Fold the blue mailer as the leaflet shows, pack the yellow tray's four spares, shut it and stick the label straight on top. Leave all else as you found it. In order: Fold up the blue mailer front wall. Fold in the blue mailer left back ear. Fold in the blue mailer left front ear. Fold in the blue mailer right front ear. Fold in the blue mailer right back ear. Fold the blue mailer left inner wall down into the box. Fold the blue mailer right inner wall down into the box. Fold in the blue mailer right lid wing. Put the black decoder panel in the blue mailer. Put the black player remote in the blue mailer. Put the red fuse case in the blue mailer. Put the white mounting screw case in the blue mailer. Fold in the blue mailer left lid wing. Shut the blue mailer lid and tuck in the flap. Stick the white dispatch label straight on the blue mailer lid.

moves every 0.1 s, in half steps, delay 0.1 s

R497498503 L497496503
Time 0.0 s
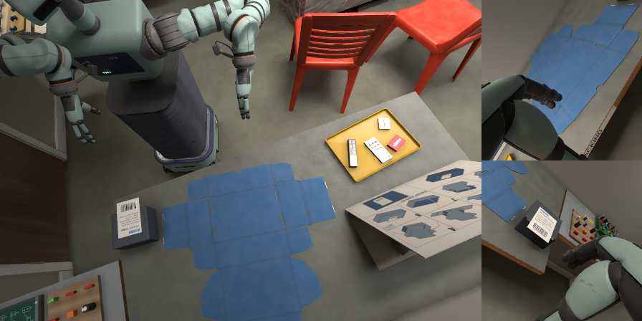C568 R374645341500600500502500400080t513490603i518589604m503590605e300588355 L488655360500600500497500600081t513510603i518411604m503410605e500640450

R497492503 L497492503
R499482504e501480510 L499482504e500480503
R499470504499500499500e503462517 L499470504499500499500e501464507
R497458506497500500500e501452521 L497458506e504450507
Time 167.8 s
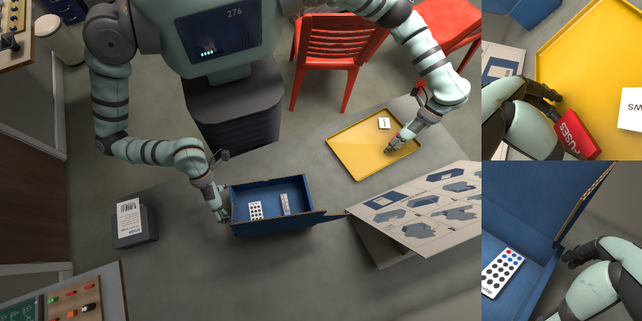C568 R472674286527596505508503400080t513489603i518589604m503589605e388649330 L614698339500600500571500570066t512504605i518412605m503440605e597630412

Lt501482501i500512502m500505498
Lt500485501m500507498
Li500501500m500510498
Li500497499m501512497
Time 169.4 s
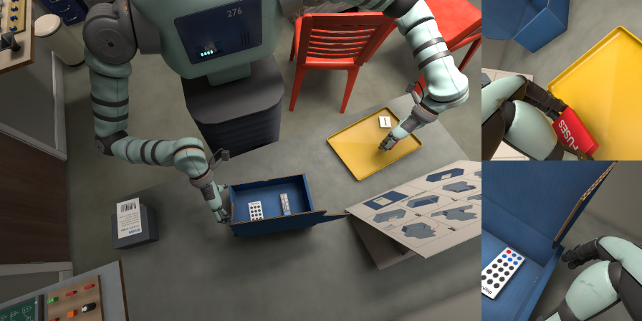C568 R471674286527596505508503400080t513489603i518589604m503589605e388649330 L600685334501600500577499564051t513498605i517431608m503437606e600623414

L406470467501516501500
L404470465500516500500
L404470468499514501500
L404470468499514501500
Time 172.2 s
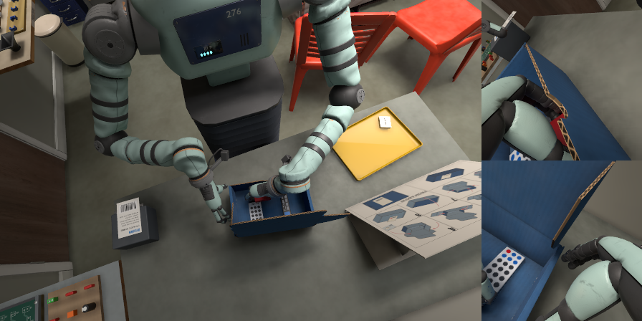C568 R471674286527596505508503400080t513489603i518589604m503589605e388649330 L496697296500600499599500513052t512499605i517432609m503438605e562649356

Lt500501501i500498500m500498500
Lt500502500m500497500
L500500503t500503500i500495500m500495500
Li500494499m500496500
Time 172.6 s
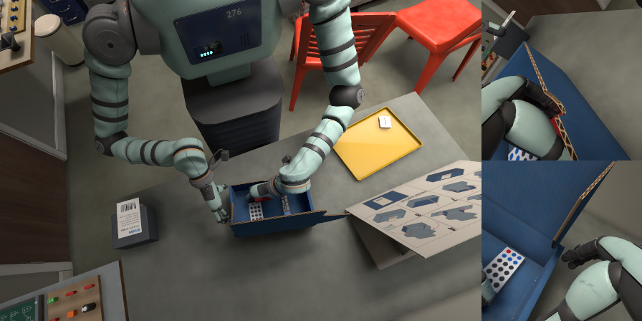C568 R471674286527596505508503400080t513489603i518589604m503589605e388649330 L496697296500600499599500513056t511501606i517431609m503435606e562649356

Lt500501500i500493499m500498500
Lt500498500
Lt500497500i500493499
hold
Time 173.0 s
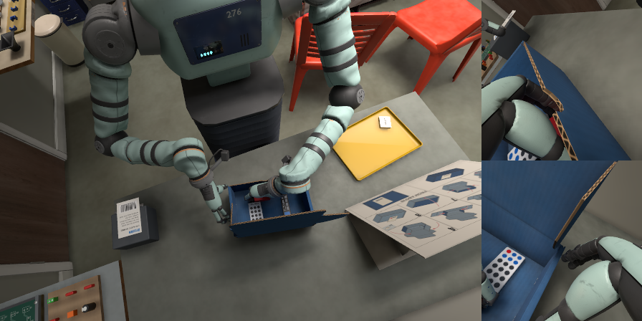C568 R471674286527596505508503400080t513489603i518589604m503589605e388649330 L496698296500600499599500514061t512503605i517428608m503431606e562649356

L500496503
L500484503t500499500i501496499
L500466503
L501442501t500501500i501495499m500496500
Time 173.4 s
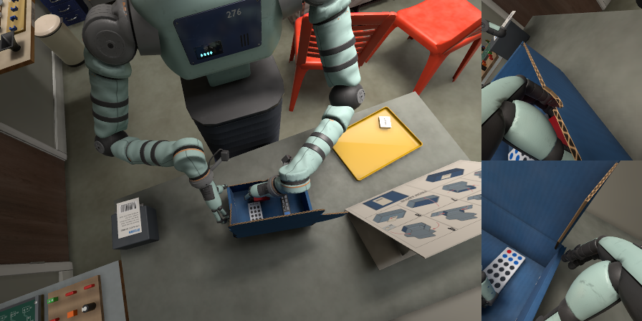C568 R471674286527596505508503400080t513489603i518589604m503589605e388649330 L496697297500600499599500514060t512500605i517425608m503431606e562649356

L503424503t501501499i501490497m500491499
L510418507500502500500t501499499i500492497
L523424514i500495498m500494500
L544442524500502500500i500497498m500498500e544478510
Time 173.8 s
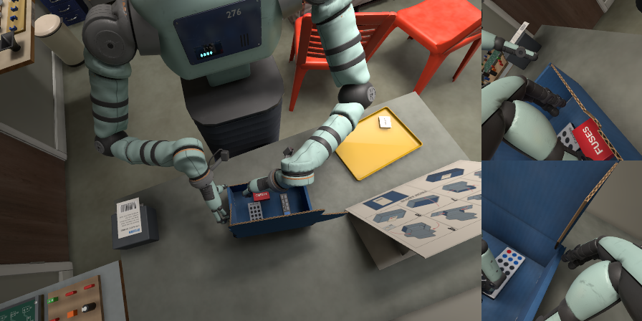C568 R471674286527596505508503400080t513489603i518589604m503589605e388649330 L497682297500600499599500513065t512500605i518421607m503424605e568644352

L565464535503504500500i500497498e553484532
L580482545503506500500i500497498
L589494550500506500500t500498500i500493498
L591498550500506500500t500493501i500497499m500502500
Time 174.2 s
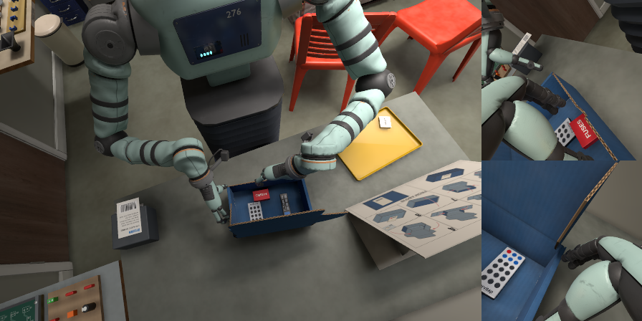C568 R471674286527596505508503400080t513489603i518589604m503589605e388649330 L510673304500600499599500510065t513499604i517421607m503422605e580639359

L591498550501506499500t500501500i500497498m500499500
L591498550501506499500m500499500e550476571
L591496550501506501500m500499500
L593498552503506500500i501497498
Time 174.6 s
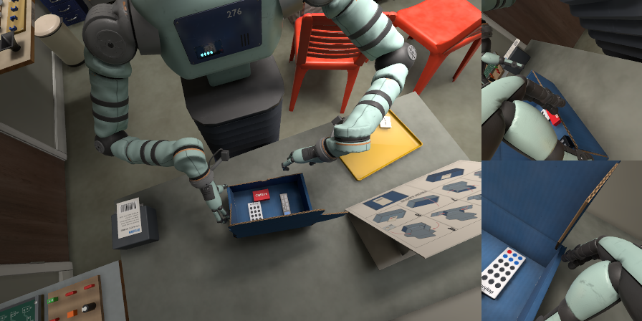C568 R471674286527596505508503400080t513489603i518589604m503589605e388649330 L530673315500600499600500506064t513498605i517421607m503422605e593634374

L591498550501506499500i501497498
L591500550500506500500i501497498
L590502552500506500500t500494501i500495499m500502500e525464568
L590504552501506499500t501488501i500499500m500504500e518466564
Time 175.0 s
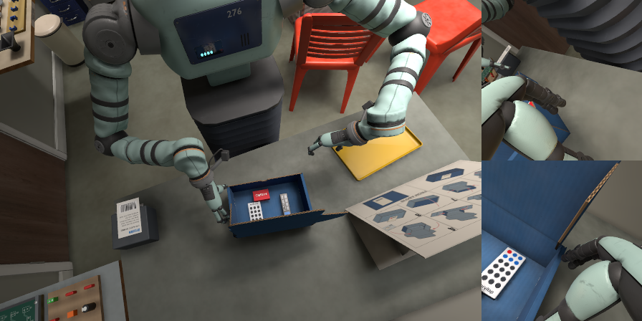C568 R471674286527596505508503400080t513489603i518589604m503589605e388649330 L550672326499600499600501502065t513499604i518421607m503422605e601626390

L590504549501506499500t501482500i500504501m500506500e515464558
L591506550501506499500i500507501
L591508550501504499500t499510499i500497498m500496500
L591506550501504499500m500495500
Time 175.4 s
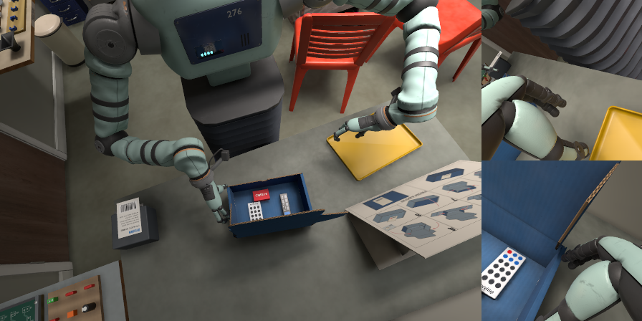C568 R471674286527596505508503400080t513489603i518589604m503589605e388649330 L570674337499600499600501497046t514484605i518423608m503427605e605618404

L589506550501506499500i500496498
L589506550500506497500
L589506550500506497500i500503500
L583506547501506499500
